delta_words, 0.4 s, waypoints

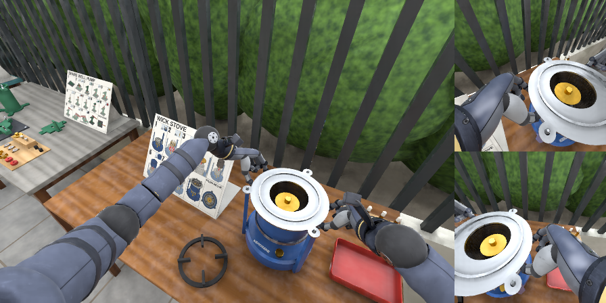R 267 530 348, -46 82 34, 60 1 80, 32, tips 15 14 124, 15 80 125, 6 44 75, -9 41 66, -21 39 59. L 103 530 491, 40 82 -40, -71 0 -71, 32, tips 15 -14 124, 15 -79 125, 6 -43 75, -10 -41 66, -21 -39 60. Base. Head 16 40. Camera 763, 0 65 76, 100 0 0

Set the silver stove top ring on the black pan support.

R left 12 up 51 near 3 tipaway 0 open 1t500500500i500499500m500500500r500500500l500500500 L left 12 up 51 near 4 tipaway 0 close 1t500500500i499500500m500500500r500500500l500500499 B500500500
